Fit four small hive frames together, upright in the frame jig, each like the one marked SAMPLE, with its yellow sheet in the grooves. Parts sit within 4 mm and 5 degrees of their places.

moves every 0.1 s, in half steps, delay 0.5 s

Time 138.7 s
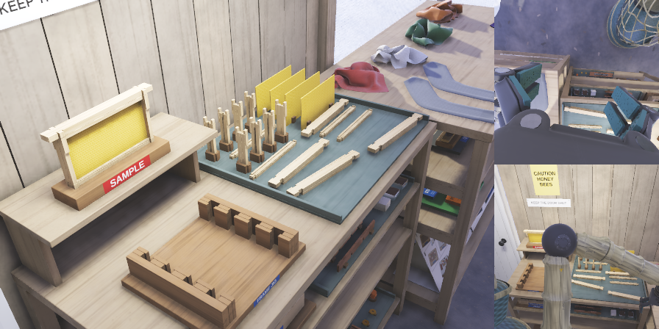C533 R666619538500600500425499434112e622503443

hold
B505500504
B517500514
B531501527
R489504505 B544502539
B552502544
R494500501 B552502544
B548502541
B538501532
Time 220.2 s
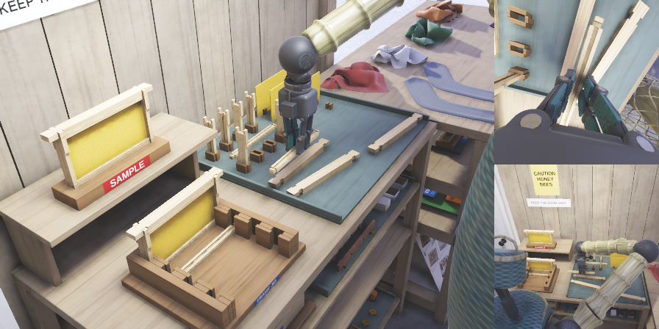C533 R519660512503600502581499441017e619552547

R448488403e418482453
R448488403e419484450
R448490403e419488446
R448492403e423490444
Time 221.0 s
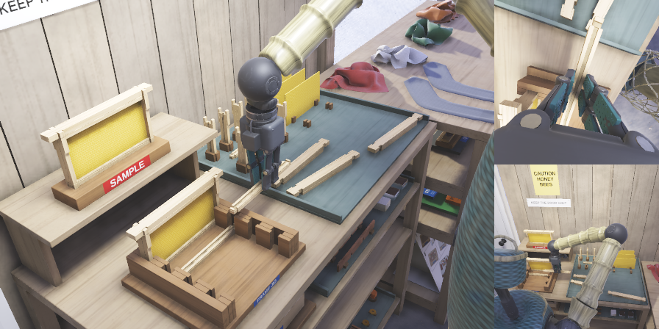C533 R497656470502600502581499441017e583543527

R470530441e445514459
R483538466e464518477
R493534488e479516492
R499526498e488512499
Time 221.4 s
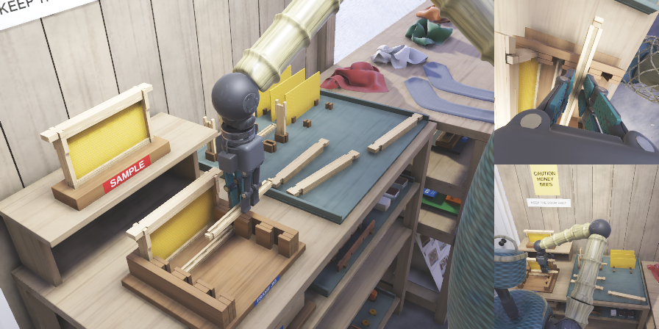C533 R486655449502600502581499441017e566542514

R503516501e496506500
R502508499e497504499
R500502500
hold
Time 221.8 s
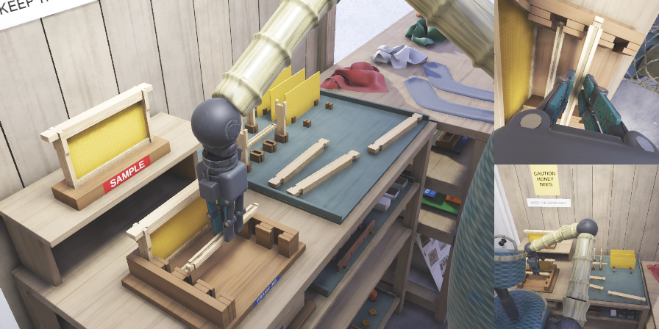C533 R480661438502600502581499441017e557545507

hold
hold
hold
hold
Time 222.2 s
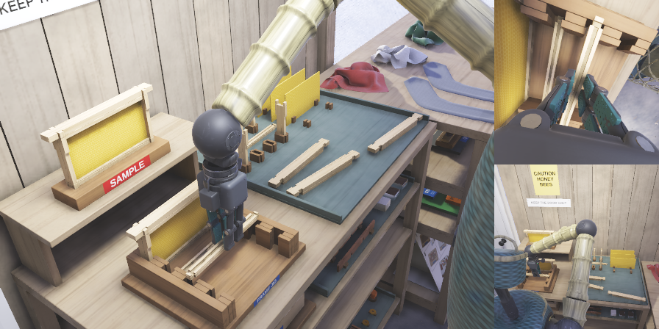C533 R480664438502600502581500441017e556546507

hold
R501500502
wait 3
R499500498500502500500
R498502496
hold
R499504498
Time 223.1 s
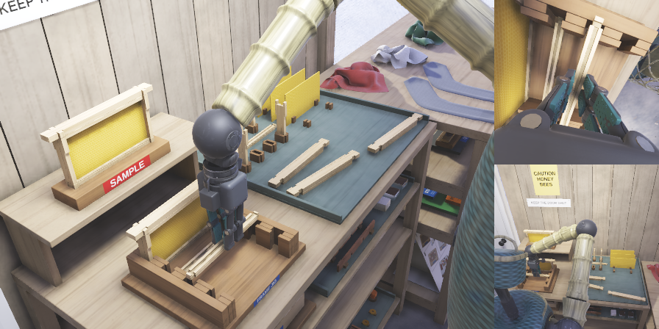C533 R480664438502600502581500441017e556546507

R499508498
R501512497
R500516500
R500522500
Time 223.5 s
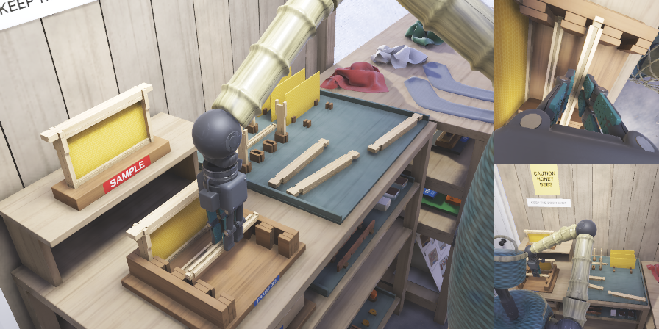C533 R480665438502600502580500441017e556546507

R500534500e485520500
R500546500e483524501
R500542500e484522498
R502530499e488514499
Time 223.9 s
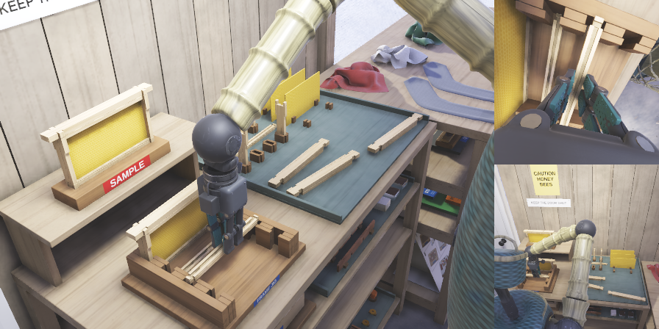C533 R479667437502600502580500441017e555547506

R502518499
R502516499
hold
hold
